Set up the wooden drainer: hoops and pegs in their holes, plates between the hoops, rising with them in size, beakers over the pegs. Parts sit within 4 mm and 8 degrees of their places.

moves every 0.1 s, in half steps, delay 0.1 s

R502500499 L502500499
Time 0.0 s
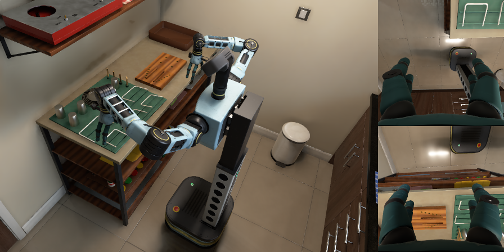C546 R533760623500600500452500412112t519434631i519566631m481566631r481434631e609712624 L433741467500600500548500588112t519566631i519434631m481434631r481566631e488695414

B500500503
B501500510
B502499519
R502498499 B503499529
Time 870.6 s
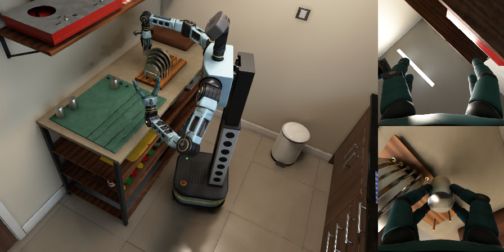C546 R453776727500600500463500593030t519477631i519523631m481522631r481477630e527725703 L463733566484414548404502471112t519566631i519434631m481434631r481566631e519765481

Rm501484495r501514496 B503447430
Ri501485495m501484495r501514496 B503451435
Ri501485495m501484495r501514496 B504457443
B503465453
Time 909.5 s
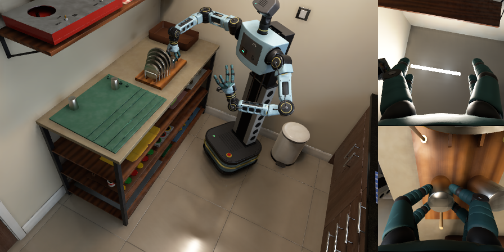C546 R495797711500600499410500543028t519478631i519522631m481522631r481477630e552728761 L572733591458414527443502418112t519566631i519434631m481434631r481566631e668765558

R502502501i502485495m502483494r502515495
Ri502485495m502483495r502516495
R502502501i502485495m502483495r502516495
R502498501i502485495m502483495r502516495
Ri502485495m502483494r502516495
Ri502485495m502483494r502516495
Ri502485495m502483494r502516495
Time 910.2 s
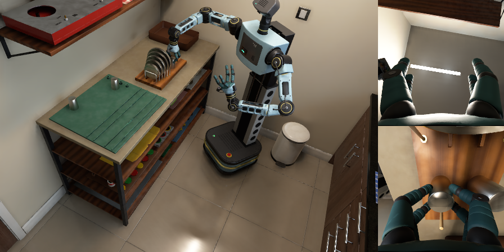C546 R495798711500600499409500543028t519478631i519522631m481522631r481477630e552728761 L572733591458414527443502418112t519566631i519434631m481434631r481566631e668765558

Ri502485495m502483495r502516495
Ri502485495m502483495r502516495
Rt500507498i501490497m501489497r501510497
Rt500502499i500498499m500497499r500502499
Rt500498500i500502500m500501500r500498500
Rt500496500i500503500m500504500r500497500
Rt500494500i500506500m500507500r500494500
Rt500490500i500510500m500511499r500490500
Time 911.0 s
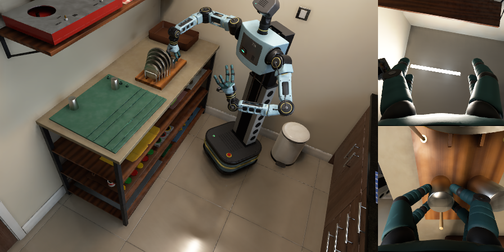C546 R495798711500600499410500543035t519474631i519525631m481525631r481474630e552728761 L572733591458414527443502418112t519566631i519434631m481434631r481566631e668765558

Rt500493500i500508500m500508499r500493500
Ri500504500m500504500
hold
hold
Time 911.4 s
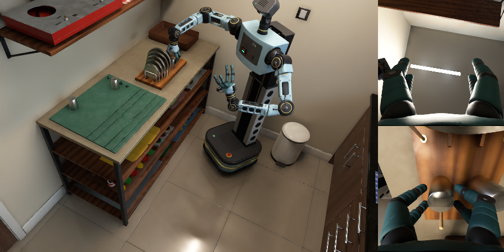C546 R495798711500600499409500543050t519467631i519533631m481534631r481467630e552728761 L572733591458414527443502418112t519566631i519434631m481434631r481566631e668765558

R503492499
R503474499r500500501
R510456494499498502500
R526448479498494504500
R549452459497490505500
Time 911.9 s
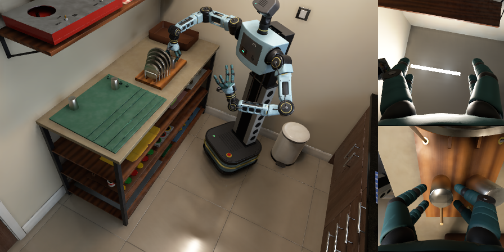C546 R496792710499600499409500541050t519467631i519533631m481534631r481467631e553727762 L571733591458414527443502418112t519566631i519434631m481434631r481566631e668765558

R570462439496484509500
R586472424495480511500
R594480417495478511500
R591484411495478511500
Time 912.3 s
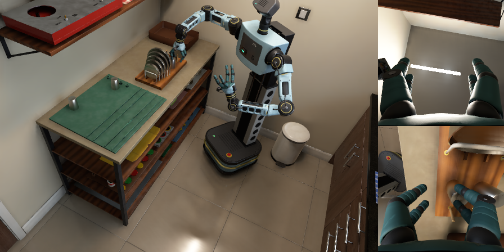C546 R510787696492600496405494531050t519466631i519533631m481534631r481467631e554726764 L572733591458414527443502418112t519566631i519434631m481434631r481566631e668765558

R568488402493480510500
R539492394493482510500
R505496385494484508500
R481498379494486508500e437524411
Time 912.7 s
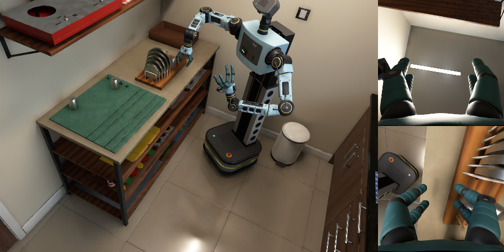C546 R515785679488599492403490521050t519466631i519533631m481534631r481467631e548729757 L572733591458414527443502418112t519566631i519434631m481434631r481566631e668766558

R470498376495486506500e438524398
R466498374496486509500
R466498374496486509500
R464498373496486509500
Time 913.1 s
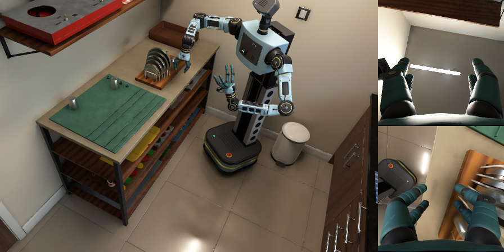C546 R509785658485598489402486514050t519466631i519533631m481534631r481467631e538733740 L572733591458414527443502418112t519566631i519434631m481434631r481566631e668765558

R463500375494488508500
R465500380494488508500
R471498401494490508500
R480498428496492507500
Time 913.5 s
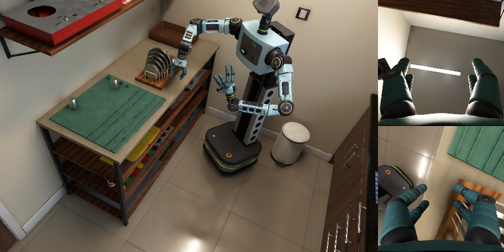C546 R503785640482597486402483508050t519466631i519533631m481534631r481467631e534735722 L572733590458414527443502418112t519566631i519434631m481434631r481566631e668765558

R489498459
hold
hold
hold
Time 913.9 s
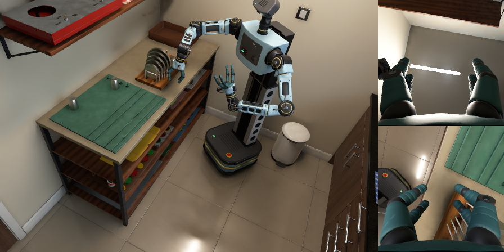C546 R502785635481597485402481506050t519466631i519533631m481534631r481467631e533735717 L572733591458414527443502418112t519566631i519434631m481434631r481566631e668765558

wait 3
R501500503
R500500504
hold
hold
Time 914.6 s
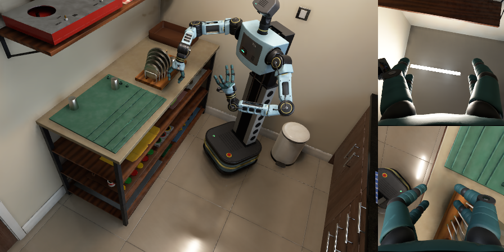C546 R501785635481597485402481506050t519466631i519533631m481534631r481467631e533735717 L572733591458414527443502418112t519566631i519434631m481434631r481566631e668765558

hold
hold
B503501500
B507503501
B511504502
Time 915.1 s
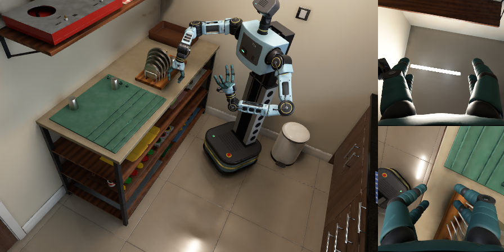C546 R500785634480597484402481506050t519466631i519533631m481534631r481467631e532735716 L571733589458414527443502418112t519566631i519434631m481434631r481566631e667765557

B515506502
B520507503
B524509504
B528510504
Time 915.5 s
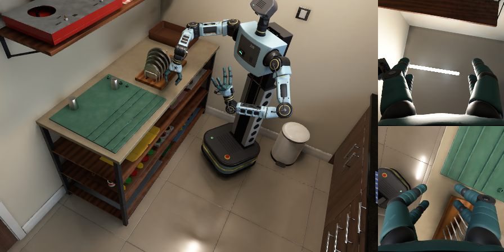C546 R495785626481597484402481505050t519466631i519533631m481534631r481467631e526735708 L566733582457414527444502417112t519566631i519434631m481434631r481566631e663765551

B531512504
B534513505
B538514506
B542516506
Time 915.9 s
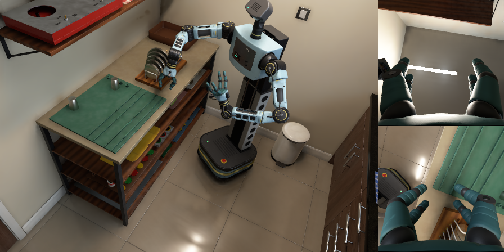C546 R484785610481597484402481504050t519466631i519533631m481534631r481467631e516735694 L556733567457414526445502416112t519566631i519434631m481434631r481566631e654765539

B545517506
B547518507
B549519507
B552520507
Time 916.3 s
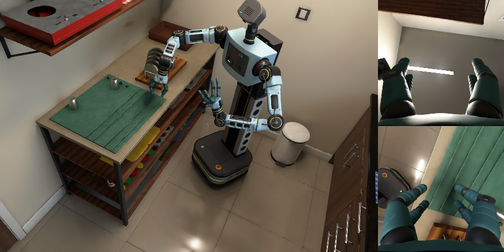C546 R473786591481597484402481502050t519466631i519533631m481534631r481467631e501735675 L545733550457414525447502415112t519566631i519434631m481434631r481566631e643765522

B554520508
B556521509
B557522508
B559522508
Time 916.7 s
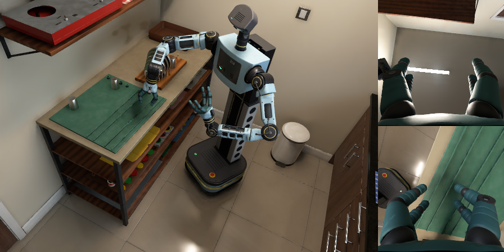C546 R456786564482597483402481499050t519466631i519533631m481534631r481467631e484735651 L530733524456414524449502414112t519566631i519434631m481434631r481566631e630765502

B560522509
B560523509
B560523509
B560523509
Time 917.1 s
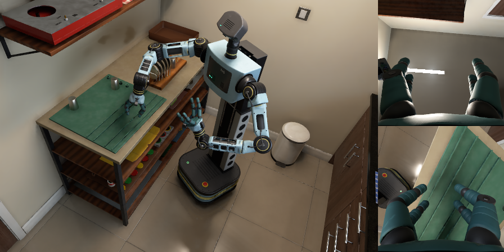C546 R441785537482597483402481497050t519466631i519533631m481534631r481467631e467735625 L516733499455414523451502413112t519566631i519434631m481434631r481566631e617765480

B560523509
B560523508
B559522508
B557522508
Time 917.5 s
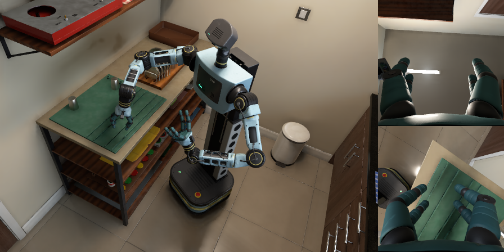C546 R427786510483597482402481494050t519466631i519533631m481534631r481467631e450735599 L502733474455414522454502411112t519566631i519434631m481434631r481566631e604765457

B556521508
B554521508
B552520508
B550519507
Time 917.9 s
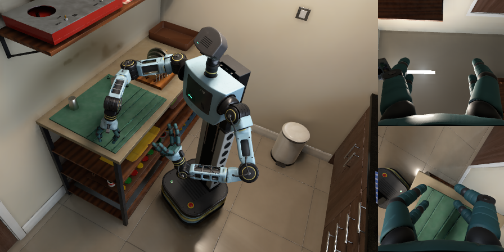C546 R416786488483597482402481492050t519466631i519533631m481534631r481467631e436735574 L492733454454414521456502410112t519566631i519434631m481434631r481566631e593765436

B548518507
B545517506
B541515506
B538514506
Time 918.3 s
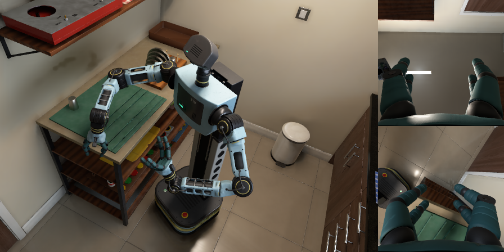C546 R406786467483597482402481490050t519466631i519533631m481534631r481467631e424735554 L483733435454414520457502410112t519566631i519434631m481434631r481566631e584765419

B535513505
B532512504
B528511504
B524509504
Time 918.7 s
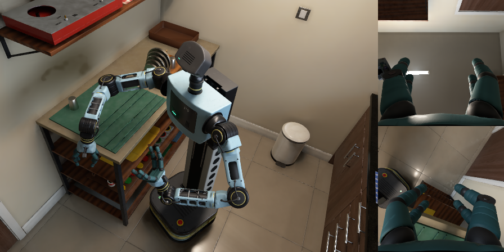C546 R399786452484597482402481489050t519466631i519533631m481534631r481467631e416735539 L477733421453414519459502409112t519566631i519434631m481434631r481566631e578765407

B519507503
B515506502
B511504502
B507503501
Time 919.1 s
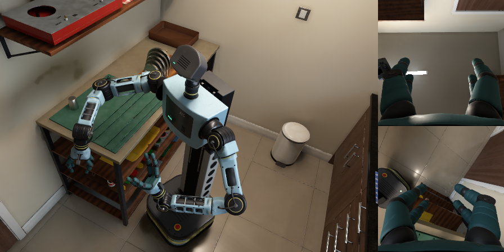C546 R396785445484597481403481488050t519466631i519533631m481534631r481467631e412735532 L474733414453414519459502409112t519566631i519434631m481434631r481566631e575765400

hold
hold
hold
hold
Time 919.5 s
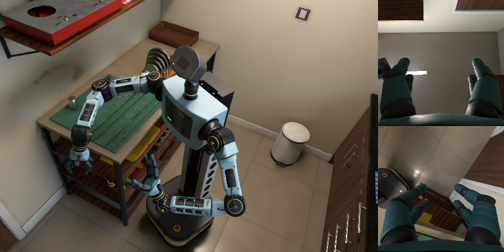C546 R396785444484597481403481488050t519466631i519533631m481534631r481467631e412735531 L474733413453414519459502409112t519566631i519434631m481434631r481566631e575765400

hold
hold
hold
hold
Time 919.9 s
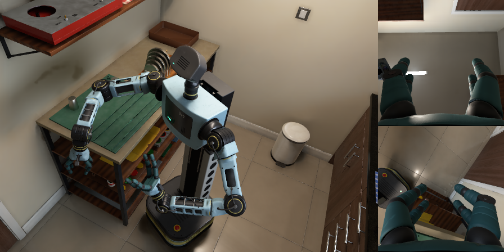C546 R396785444484597481402481488050t519466631i519533631m481534631r481467631e412735531 L474733413453414519459502409112t519566631i519434631m481434631r481566631e574765400

R489498534501506498500
R475498569501514496500
R462496604502520494500
R453496625502524494500
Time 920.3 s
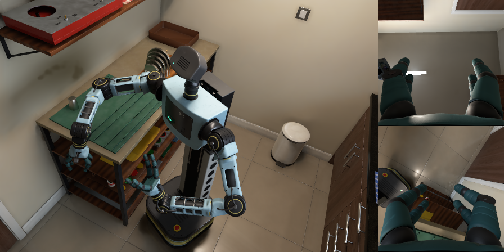C546 R392785455484597483401483495050t519466631i519533631m481534631r481467631e412734538 L474733413453414519459502409112t519566631i519434631m481434631r481566631e574765400

R452496634502526494500
R449496637503528492500
R449496637505528494500
R449496637505528494500
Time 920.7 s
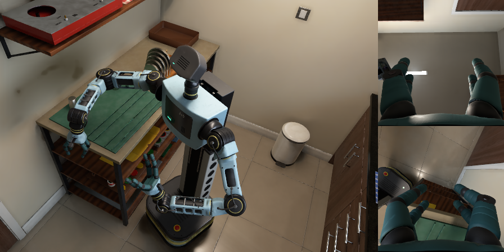C546 R385785475486598486401487509050t519466631i519533631m481534631r481467631e413732557 L474733413453414519459502409112t519566631i519434631m481434631r481566631e574765400

R449496637505528494500
R449496637503528492500
R451496638503528492500
R449494637503528492500
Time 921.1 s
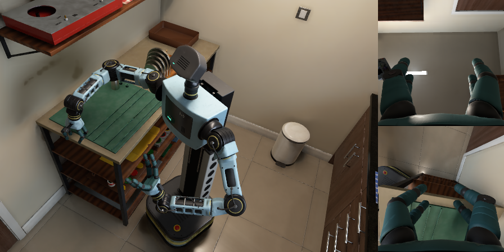C546 R376784498488599489403491524050t519466631i519533631m481534631r481467631e419729571 L474733413453414519459502409112t519566631i519434631m481434631r481566631e574765400

R449494637505528494500
R449496637505528494500
R449496637505528494500
R452496637505528494500
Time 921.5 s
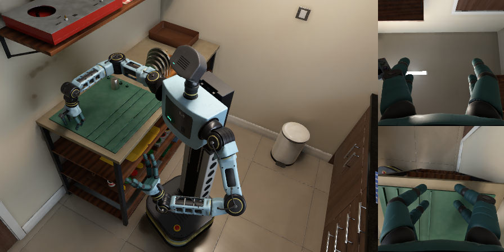C546 R368784521490599493408494539050t519466631i519533631m481534631r481467631e425725581 L474733413453414519459502409112t519566631i519434631m481434631r481566631e574765400

R452494637505528494500
R450494635505528494500
R450494635505528494500
R450496635502528494500
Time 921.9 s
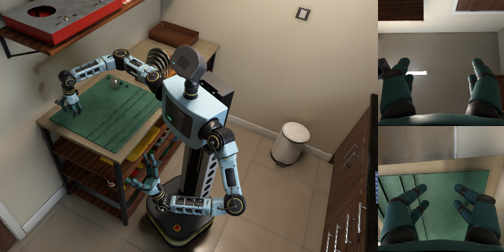C546 R360783543494600496415497553050t519466631i519533631m481534631r481467631e428723585 L474733414453414519459502409112t519566631i519434631m481434631r481566631e574765400

R450496635504528495500
R451496638504528495500
R449494637505528494500
R451498631505526494500
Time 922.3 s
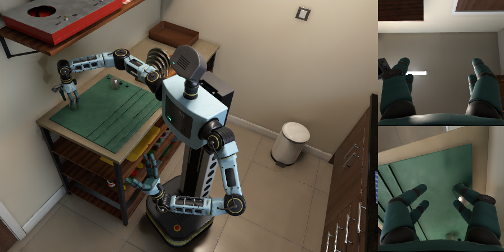C546 R350783569498600498426500568050t519466631i519533631m481534631r481467631e427723584 L473733414453414519459502409112t519566631i519434631m481434631r481566631e574765400

R463514605504522495500
R475532576504516498500
R487540543
R496540519
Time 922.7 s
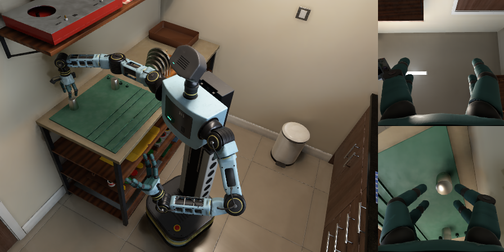C546 R346787581500600499432501574050t519466631i519533631m481534631r481467631e423727578 L473733414453414519459502409112t519566631i519434631m481434631r481566631e574765400

R501528506
hold
hold
R503500500500500500500
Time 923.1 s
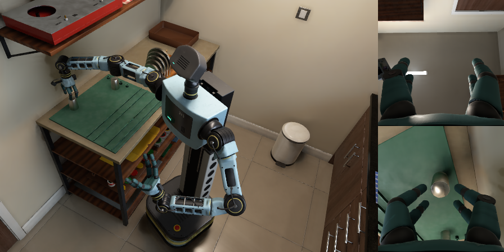C546 R346790582500600500433500574050t519466631i519533631m481534631r481467631e422728577 L473733414453414519459502409112t519566631i519434631m481434631r481566631e574765400

hold
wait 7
R504496498
hold
hold
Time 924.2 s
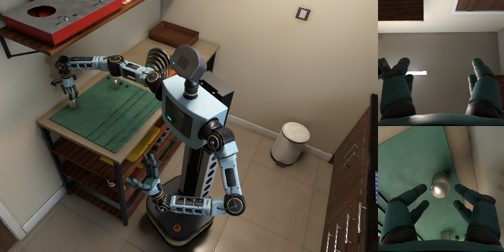C546 R346791582500600500433500574050t519466631i519533631m481534631r481467631e422728577 L473733414453414519459502409112t519566631i519434631m481434631r481566631e574765400

hold
R505518496
R505536496
R505548496
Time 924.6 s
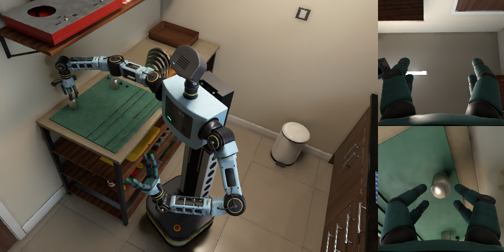C546 R346794582500600500433500574050t519466631i519533631m481534631r481467631e422729577 L473733414453414519459502409112t519566631i519434631m481434631r481566631e574765400

R504548498
R504542498
R504534501
R504520501
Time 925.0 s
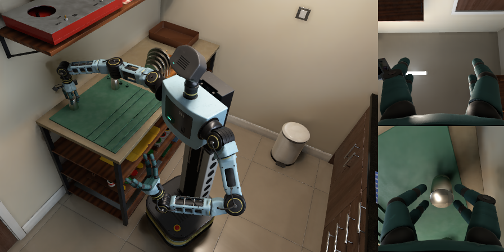C546 R346801582500600500433500574050t519466631i519533631m481534631r481467631e421731575 L473733414453414519459502409112t519566631i519434631m481434631r481566631e574765400

hold
hold
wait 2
Rt500505500i500495500m500495500r500505500
hold
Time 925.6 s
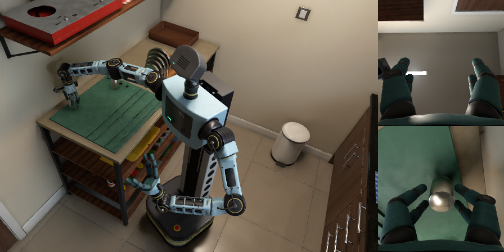C546 R346802582500600500433500574048t519467631i519532631m481533631r481468631e421732575 L473733414453414519459502409112t519566631i519434631m481434631r481566631e574765400

Rt500505500i500495500m500495500r500505500
Rt500505500i500495500m500495500r500506500
R503498500t500505500i500495500m500495500r500506500
Rt500504500i500495500m500495500r500506500
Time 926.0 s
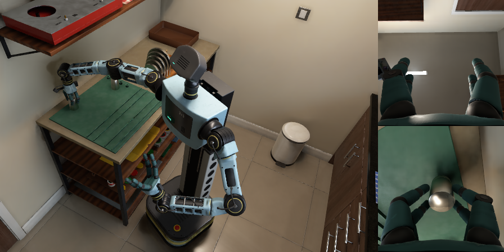C546 R346802582500600500433500574035t519474631i519526631m481527631r481474631e421732575 L473733414453414519459502409112t519566631i519434631m481434631r481566631e574765400

Rt500505500i500495500m500495500r500506500
Rt500501500i500499500m500498499r500503499
Rt500504499i500492498m500492498r500509497
Rt500508497i500485495m500485495r500515495
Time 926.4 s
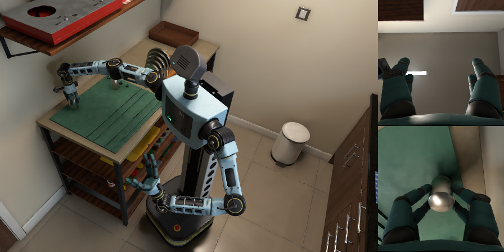C546 R346802582500600500433500574032t519476631i519525631m481525631r481477631e421732575 L473733414453414519459502409112t519566631i519434631m481434631r481566631e574765400

Rt500510496i500482494m500482494r500517494
Rt500509497
Ri500484495m500485495
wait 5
R503494500
R503492500
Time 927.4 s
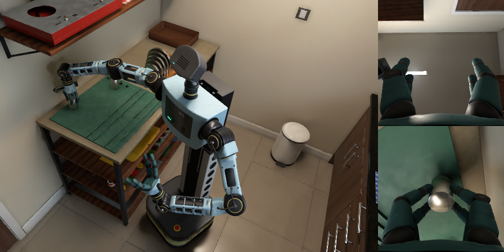C546 R346802582500600500433500574029t519478630i519523631m481523630r481477631e421732575 L473733414453414519459502409112t519566631i519434631m481434631r481566631e574765400

R503484500
R503474500
R506460499
R506442499
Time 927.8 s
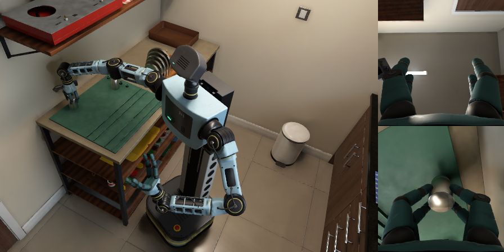C546 R346799582500600500433500574029t519478630i519523631m481523630r481477631e422730576 L473733414453414519459502409112t519566631i519434631m481434631r481566631e574765400

R503422500
R503402500
R503396500
R504404501
